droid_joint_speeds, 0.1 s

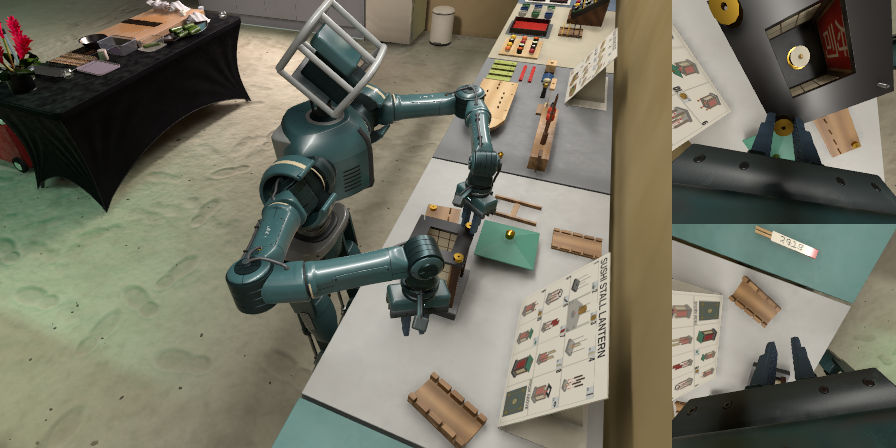R joints 123 75 -112 107 -79 97 -90, 399 -388 320, -1 1 -100, -86 -51 0, 21. L joints 95 26 -95 101 94 -86 -53, 432 62 237, -1 -1 -100, -80 61 0, 25. Torso joints 485. Base. Camera 502 -935 1086, -33 67 -66, 91 41 -4

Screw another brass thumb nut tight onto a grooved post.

[0.03, 0.00, 0.02, -0.01, 0.02, 0.04, 0.00, 0.81, 0.01, 0.03, 0.04, 0.03, 0.01, -0.02, -2.15, 1.00, -0.015, 0.000, 0.000, 0.00]
